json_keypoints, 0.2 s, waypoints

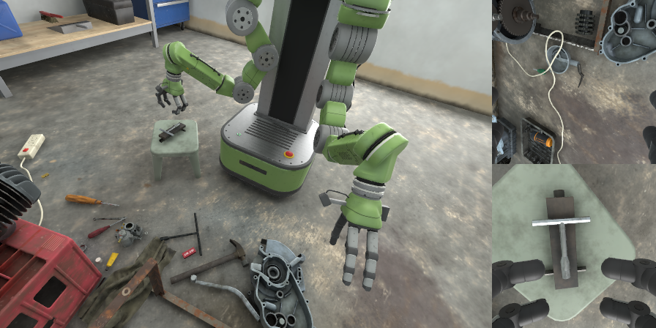R 239 -437 315, 10 -14 -99, -4 -99 14, 43, tips 18 -30 131, 18 29 131, -18 29 131, -18 -29 131. L 615 392 431, 50 18 -85, -83 -16 -53, 126, tips 18 74 147, 18 -74 147, -18 -74 147, -18 74 147. Camera 941 249 907, -67 -27 -69, -46 88 11
{"right": {"points": [227.4, -419.9, 433.2, 240.4, -405.7, 310.7, 237.9, -467.7, 319.3], "thumb": [18.4, -29.6, 131.0], "index": [18.4, 29.1, 131.0], "middle": [-18.4, 29.0, 130.8], "ring": [-18.4, -29.1, 130.8]}, "left": {"points": [555.5, 370.4, 532.2, 554.5, 380.6, 392.0, 676.4, 403.9, 469.0], "thumb": [18.4, 74.0, 146.6], "index": [18.4, -74.1, 146.5], "middle": [-18.4, -74.1, 146.5], "ring": [-18.4, 74.1, 146.5]}}

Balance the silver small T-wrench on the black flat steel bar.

{"done": true}
